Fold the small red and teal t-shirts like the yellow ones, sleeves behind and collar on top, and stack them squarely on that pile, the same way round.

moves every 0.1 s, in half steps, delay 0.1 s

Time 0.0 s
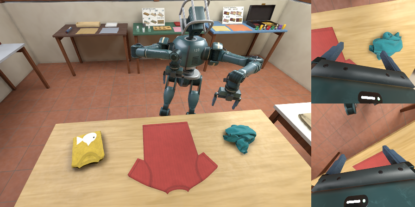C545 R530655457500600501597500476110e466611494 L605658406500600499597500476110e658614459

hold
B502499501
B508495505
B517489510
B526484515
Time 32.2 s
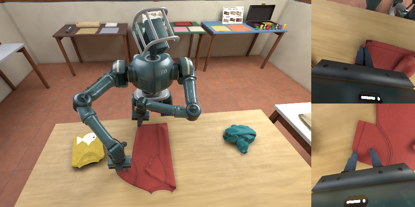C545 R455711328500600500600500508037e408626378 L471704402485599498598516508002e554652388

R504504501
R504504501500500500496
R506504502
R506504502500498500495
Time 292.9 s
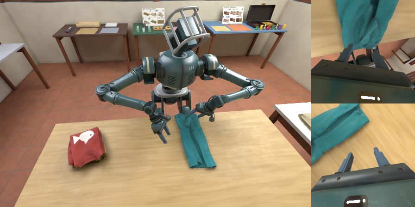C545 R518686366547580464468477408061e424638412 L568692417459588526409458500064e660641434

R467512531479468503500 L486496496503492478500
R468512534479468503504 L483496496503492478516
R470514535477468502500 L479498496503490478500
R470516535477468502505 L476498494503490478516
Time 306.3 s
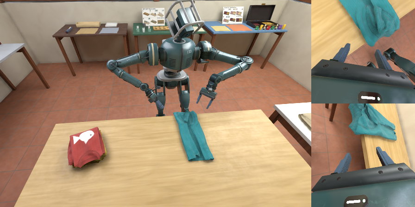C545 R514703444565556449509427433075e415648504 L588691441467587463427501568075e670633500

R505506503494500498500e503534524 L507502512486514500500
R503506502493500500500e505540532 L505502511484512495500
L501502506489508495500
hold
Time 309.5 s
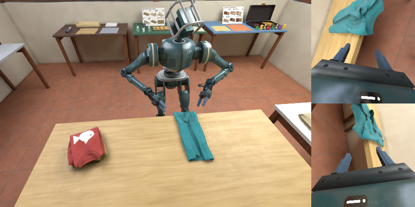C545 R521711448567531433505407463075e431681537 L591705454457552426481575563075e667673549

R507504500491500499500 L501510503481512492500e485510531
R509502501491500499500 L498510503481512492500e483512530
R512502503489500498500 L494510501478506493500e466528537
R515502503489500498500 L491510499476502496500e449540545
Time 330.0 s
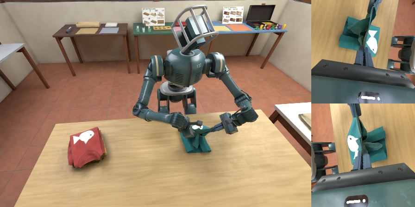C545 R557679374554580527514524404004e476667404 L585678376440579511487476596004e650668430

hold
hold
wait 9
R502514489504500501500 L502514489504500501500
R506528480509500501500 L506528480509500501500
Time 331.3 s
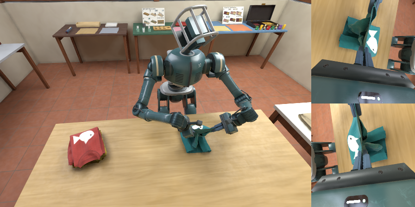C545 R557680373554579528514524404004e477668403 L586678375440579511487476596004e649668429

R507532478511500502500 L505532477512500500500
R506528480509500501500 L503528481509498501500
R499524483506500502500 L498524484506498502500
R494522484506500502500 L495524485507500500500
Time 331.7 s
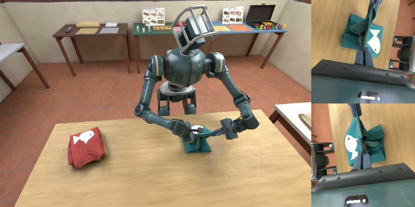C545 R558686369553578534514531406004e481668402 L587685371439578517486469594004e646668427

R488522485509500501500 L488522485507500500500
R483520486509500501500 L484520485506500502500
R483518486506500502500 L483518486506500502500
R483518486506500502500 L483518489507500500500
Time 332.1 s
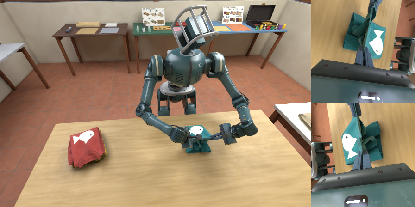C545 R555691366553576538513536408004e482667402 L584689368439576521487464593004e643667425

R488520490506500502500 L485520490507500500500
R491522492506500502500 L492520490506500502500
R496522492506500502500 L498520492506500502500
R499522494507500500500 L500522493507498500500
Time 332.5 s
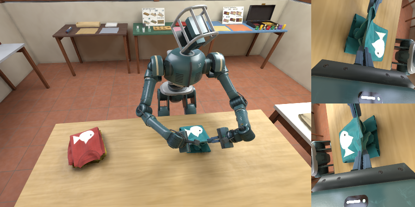C545 R552696363552575541513541410004e483667402 L581694365438575525487459590004e637667422

R503522495509500501500 L502522494507500500500
R503524495508500503500 L503522495506500502500
R503524495506500502500 L503524495506500502500
R505522496507500500500 L504524498507500500500
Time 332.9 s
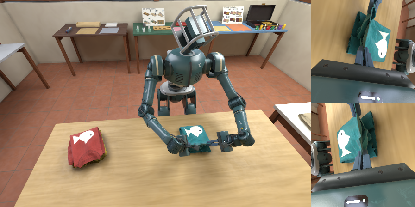C545 R553701362551573546513546412004e487667401 L582699364438573529487454588004e634666421

L503514499
R501504498502500501500 L501504498502500501500
R500500500 L500500500
hold
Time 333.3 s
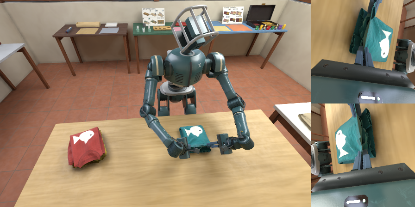C545 R553703361551572547512548413004e489667401 L582702364437572531488452587004e633666420

hold
hold
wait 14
R500500500500500500510 L500500500500500500510
R498498499500500500508 L498498499500500500508
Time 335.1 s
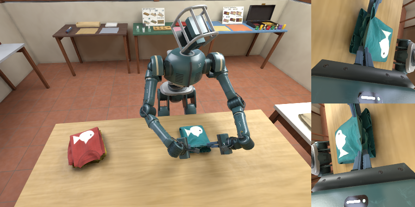C545 R553703362551572547512548413008e488667401 L582702364437572531488452587010e633666420

L499498497
R499498497 L501496496
R500498493498500499500 L503498492498500499500
R499498487496500499505 L503498488496500499505
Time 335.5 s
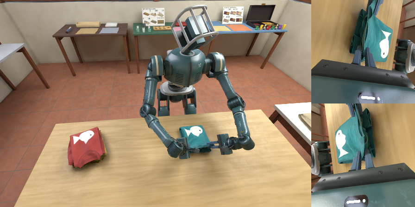C545 R553702361551572547513548413012e489666400 L582701363438572531488452587012e633665419

R497498479491500499500 L508498481491500499500
R494498472487500498508 L514498475488500497503
R494498470485500497500 L518498473485500497500
R492498468485500497503 L516498472484500499503
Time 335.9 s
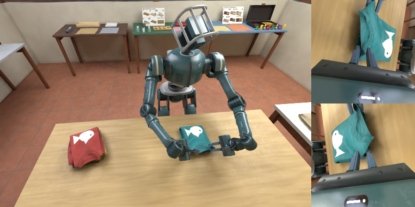C545 R552702356552575542513541410020e489665399 L584701359439575526487459590020e633663418

R492498468482500498500 L516498472482500498500
R493496471482500498503 L516498475483500496503
R493494478482500498500 L514496483485500497500
R493494486485500497500 L509494489485500497500
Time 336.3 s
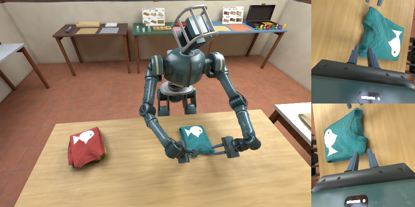C545 R550701350553578532514529405026e488663399 L588700353440578516487470595026e634662418

R493490493489500498500 L508490496487498498500
R496482499489500498496 L506482499488498500496
R496470502489500498500 L505470503491500499500
R494460506491500499496 L501460506491502499495
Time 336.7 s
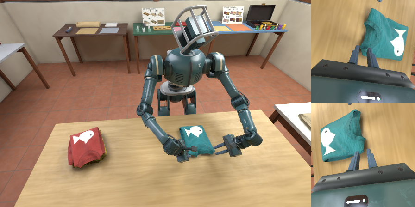C545 R549698348554580525514520403022e484663400 L589697352441580508486480597022e638663420

R495452508493502500500 L502454508491500499500e517500507
R496454509493500500500 L501454510494500498500
R498470506496500499500 L502470508496500499500
hold
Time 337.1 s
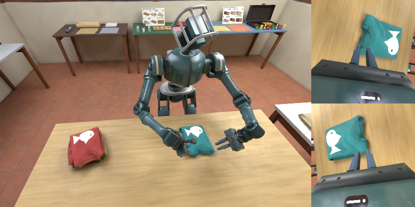C545 R548688350555581519514514402018e478662400 L590687354442581503486486598018e643662422

R500500500
hold
hold
hold
R508502524e493518510 L488500521
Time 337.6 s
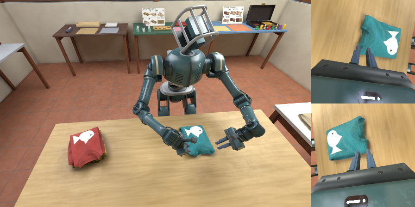C545 R548688350555581519514514402018e478662400 L590687354441581503486486598018e643662422

R513502549e485530519 L479502543503500499500
R514504559 L478504552
R513506554503500499500 L479506551
R513508549 L481508547502500501500
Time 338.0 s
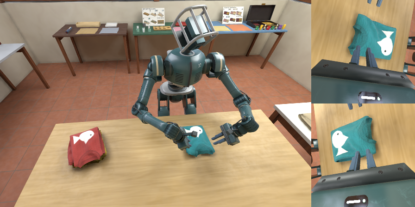C545 R551689362555581520514515402018e474668404 L585688364442581503485486598018e647667427

R511508548 L480508545
R511510545502500501500 L483510541
R510512543504500501500 L485510538504502501500
R508512539 L487512534
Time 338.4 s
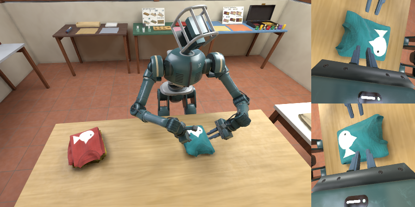C545 R553691370555581521514516402018e472671407 L582690373441581504486485598018e649671431

R506514535 L488514533
R505518532503500499500 L488516533502500501500
R505522532504498501500 L489520531504500501500
R505526529504498501500 L491526528504500501500e500522519
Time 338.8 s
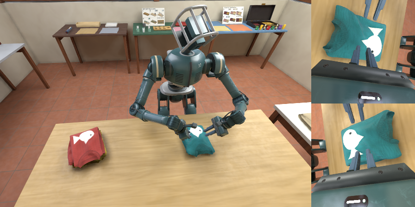C545 R555695379555580523514518403018e470675411 L579693381441581507486482597018e651674436

R504530527504500501500 L492532526504500501500
R502530523 L493530522
R501528517502500501500 L496526514502500501500
R501524510 L498522511
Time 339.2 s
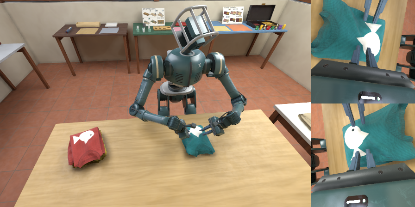C545 R555701384554580525514521403018e468678414 L577700385441580508486480597018e651679440

R501518506 L500520507
R499516504 L499518504
R498516503 L499516502
R499514502 L499514502
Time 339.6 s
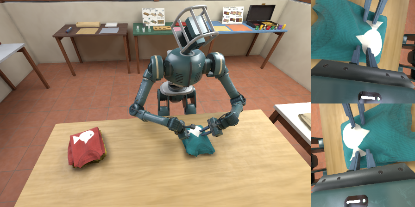C545 R555705385554580525514521403018e468679415 L577704386440580509486479597018e651680441

R500510500 L499510502
R502506501 L502506501
hold
hold
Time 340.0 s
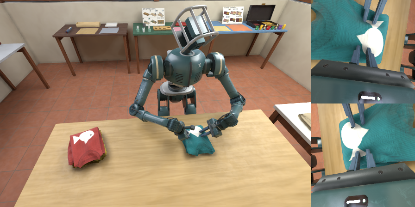C545 R555707385554580525514521403018e468680416 L577705387441580509486479597018e651680442

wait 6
R500502500 L500502500
R500504500 L499504502
R499504502 L499506502
R499504502 L499504502
R498504506 L499502504
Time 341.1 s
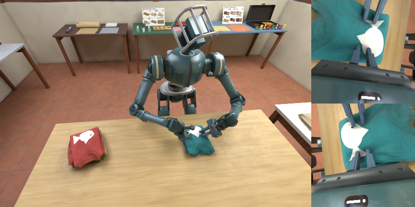C545 R555707386554580525514521403018e468680416 L577706387440580508486480597018e651681442

R498502511 L498502511503500499500
R498502518503500499500 L498502518
R496502524504502501500 L496502524503500499500
R495502530 L495500530503502499500
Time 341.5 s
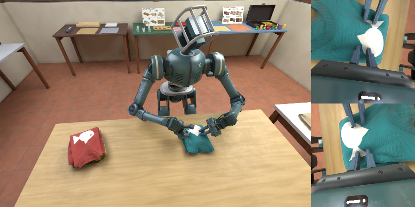C545 R555707388555580526514522403018e467680417 L577706389441580509486479597018e652681443

R492502533503500502500 L494502534504502501500
R494502539504500501500 L492502538504502501500
R493502541504502501500 L493500541504502501500
R493502541506502502500 L493500541504502501500
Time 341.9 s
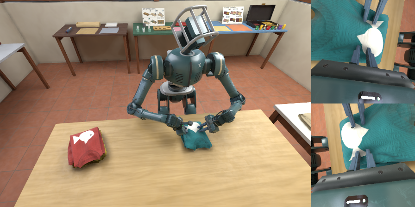C545 R553707397555579527513524404018e462681421 L575706398441579512487476596018e654682447

R493502541 L493500541504500501500
R493502541504500501500 L494502539504500501500
R494502539504502501500e490510519 L495502537504502501500
R495502537504502501500 L495500533504502501500
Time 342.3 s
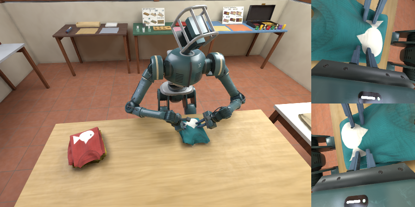C545 R552707405555579529512527404018e459683425 L574706406440579514488474596018e656683451

R494502534504500501500 L494500532504502501500
R495502533504500501500 L494500532504502501500
R495502533506500502500 L495500533504502501500
R494502534 L495500533
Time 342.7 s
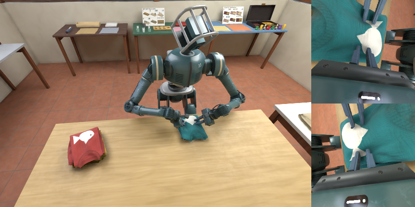C545 R551707413555578531511529405018e456683428 L573705413440578517489471595018e658684454

R494502534503502502500 L494500532504500501500e499508516
R494502534504502501500 L495500530504500501500
R494502534 L495502533503502499500
R494502534504500501500 L495502533503502499500
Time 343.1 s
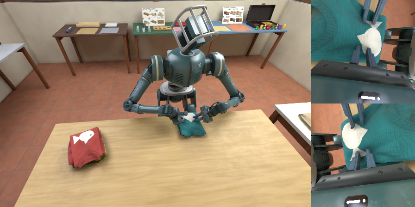C545 R550706420555577532510531406018e454684431 L572705420440578519490469594018e658685457

R494504534 L495500533504502501500
R494502534503502502500 L495500533504502501500
R495502533503502502500 L495500530
R496504521504500501500 L496500517503500499500
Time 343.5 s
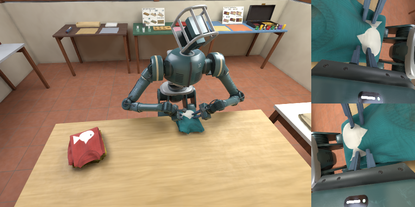C545 R549706426555577532509533406018e452684434 L571705427440577522491467594018e659685460

L498500506
hold
hold
hold
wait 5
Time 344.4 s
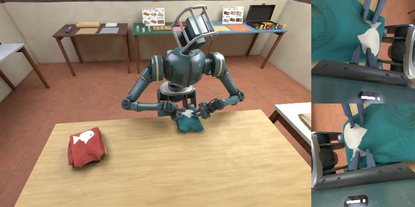C545 R548706428555577534510534406018e451684435 L570705428440577522491466593018e659685460

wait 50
R497486501499498502500 L502484501500498500500
R496470499499496502504 L503468502497496501504
R492462497497496501500 L506462502
R489460498497498501516 L509462501498498499512
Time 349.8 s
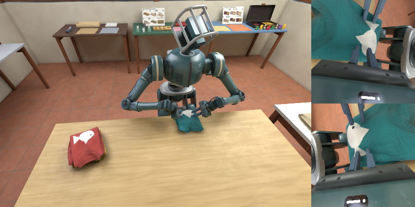C545 R548702428554577534511533406022e451683433 L571701428440577520489467594022e660684460

R483460496498498499500 L512460503498498499500
R479462496498498499515 L517460504497498501515
R473460497497498501500 L523460505497498501500
R472462499 L523464508498498499500
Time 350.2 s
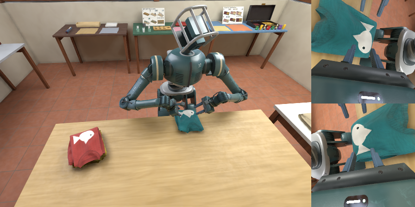C545 R543692427553578533513531406046e448677431 L575691429440578518487469594046e664680459

R481478500500498500500 L516480505
R493494500
L500500500
hold
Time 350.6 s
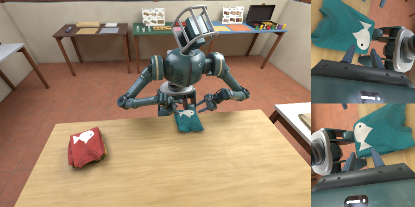C545 R540689427553578533513531406046e446675431 L577688430440578517486469594046e666678459

hold
R501500498 L501500498
R501500496 L501500496 B498500500
R502500494 L500500493 B497500500
R502500494 L500500493 B496500500
R502500489 L502500489 B495500500
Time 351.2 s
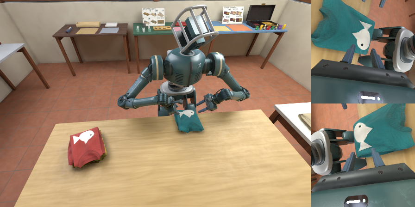C545 R540689427553578533513531406046e446675431 L577688430440578517487469594046e665678459

R502500487 L503500488 B493500500
R502500487 L503500485 B492500500
R501500484 L502500482 B492500500
R503500481 L502500482 B491500500
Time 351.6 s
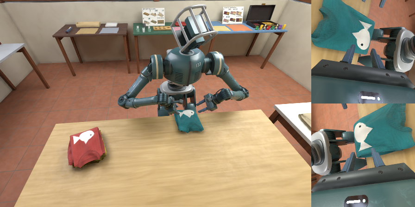C545 R540689427553578533513531406046e447675433 L577688430440578517487469594046e664678461

R504500479 L503500481 B490500500
R504500479 L504500479 B488499500
R502500475 L504502476 B487499501
R502500475 L503500473 B487500501
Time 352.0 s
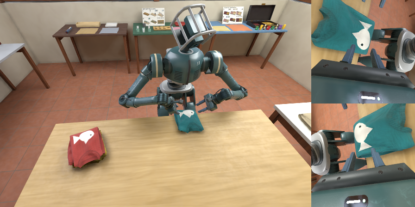C545 R540689427553578534513531406046e448675435 L577688430440578517487469594046e663678463

R505500474 L504500472 B487500500
R507500471 L504500472 B486500500
R505500470 L504500472 B485500500
R503500471 L505500470 B484500500
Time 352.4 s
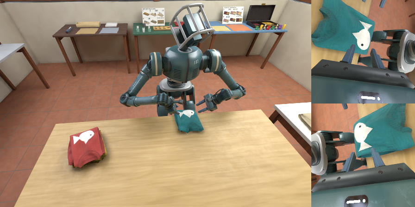C545 R540689426553578534514531406046e450675439 L577688430440578517487469594046e660677467

R504500469 L505500467 B484500500
R505500467 L505500467 B484499500
R505500467 L505500467 B484499500
R505498467 L505500467 B483500501
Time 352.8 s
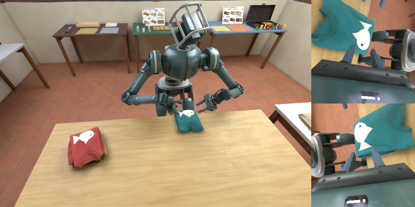C545 R540690426553578534513531406046e451675443 L577688430440578517487469594046e657676470

R506500468 L505500467 B483500501
R506500468 L505500467 B483500500
R505500467 L503502466 B483500500
R505500467 L505500467 B483500500
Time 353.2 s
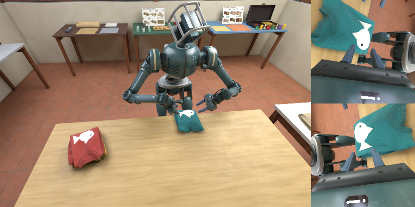C545 R540689427553578534514531406046e454674447 L577688430440578517486469594046e654675474

R504500469 L506500468 B484499500
R504500469 L505500467e487500484 B484499500
R504500469 L504502469 B485500500
R505500470 L504500472 B485500500
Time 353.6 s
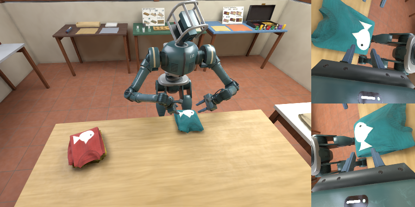C545 R540689427553578534514531406046e455673450 L577688430440578517486469594046e651675476

R507498471 L504500472 B485500501
R503500473 L503500473 B486500501
R503500473 L505500474 B487500500
R505500474 L505500474 B488500500
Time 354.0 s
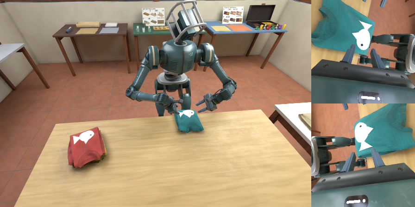C545 R540689427553578534514531406046e458672454 L577688430440578517486469594046e647673480

R503500478 L504500476 B488500500
R503500481 L504500479 B489499500
R503500481 L503500481 B490499500
R502500482 L502500482 B491500500
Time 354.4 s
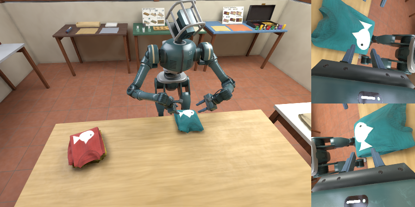C545 R540689427553578534514531406046e459671457 L577688430440578517486469594046e644672482

R503500485e512502496 L501500484 B492500500
R503500488 L502500487 B493500500
R502500489 L502500489 B494500500
R501500491 L501500491 B496500500
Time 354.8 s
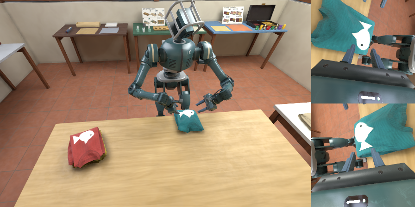C545 R540689427553578533514531406046e461671459 L577688430440578517486469594046e643671484

R500500493 L502500494 B497500500
L501502496 B498500500
R501500498
hold
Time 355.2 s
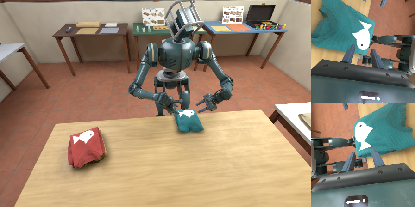C545 R540689427553578533514531406046e461670459 L577688430440578517486469594046e642670484

hold
hold
R491500511487500498506 L505500515487500498506
R482502524472500496512 L510500528472500496512
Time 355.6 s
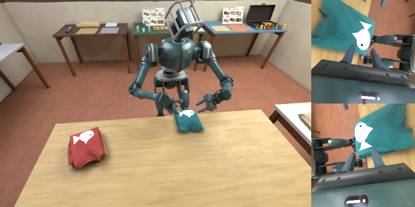C545 R540689427553578532514530406046e460671460 L577688430440578516486470594046e644671486

R480500530466500494500 L511500534467500495500
R481500528468500494506 L511500531469500496508
R482502524470500495500 L509502530469500496500
R482500524469500496506 L507502529469500496506
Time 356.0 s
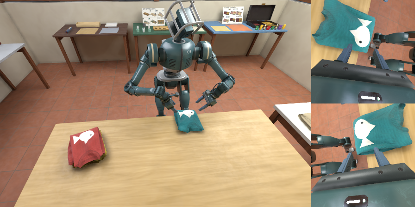C545 R536690433556582513514505401064e448673469 L579688437443582496485494599064e652673497

R485500523469500496500 L509502527469500496500
R486502522470500495505 L509502527470500495505
R486502522470500495500 L505502525470500495500
R488502521469500496500 L505502522469500496500
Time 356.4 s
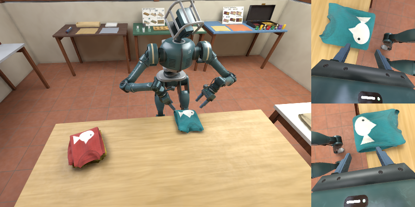C545 R533690438559581495514484402075e440673476 L581688443445581479485516598075e658674505

R490502519469500496500 L506502520469502496500
R491504518470500495500 L504502519470500495500
R492506516470500495500 L502506518470500495500
R492508516469500496500 L502508518470500495500
